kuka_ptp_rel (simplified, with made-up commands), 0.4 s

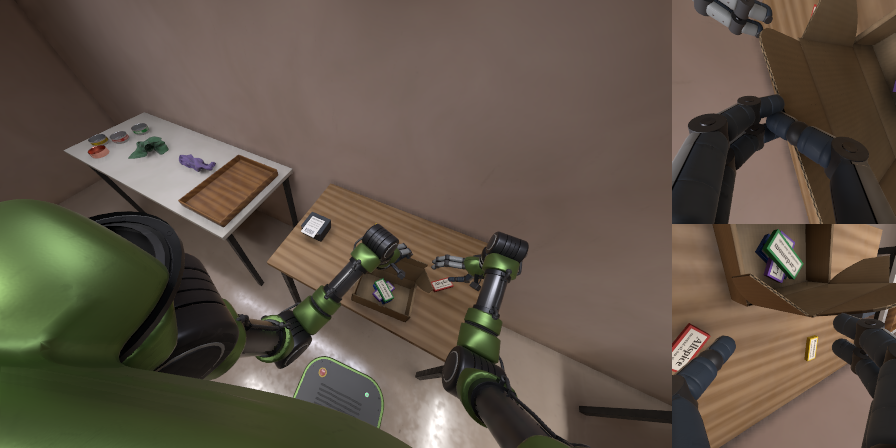R joints 7 19 89 -2 -107 -98, 569 -199 256, -1 62 -79, -1 79 62, 82, tips 0 -51 146, 12 48 147, -12 49 147. L joints -26 6 110 3 -103 -13, 545 -44 308, 61 -51 -60, -46 39 -80, 0, tips 0 -5 138, 12 -9 146, -12 -5 145. Torso joints 810. Base. Camera 98 29 1007, 55 23 -80, 39 -92 0

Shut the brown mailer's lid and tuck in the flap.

R: PTP_REL {A1 -0.06, A2 -0.23, A3 0.51, A4 -0.03, A5 -0.20, A6 0.05}
R: GRIP(82.6)
L: PTP_REL {A1 -0.98, A2 -3.68, A3 -3.48, A4 -0.25, A5 7.29, A6 0.60}
L: SET_thumb({thumb_x 0.0, thumb_y 3.9, thumb_z 5.4})
L: SET_index({index_x 0.0, index_y -3.1, index_z 3.3})
L: SET_middle({middle_x 0.0, middle_y -3.2, middle_z 3.5})
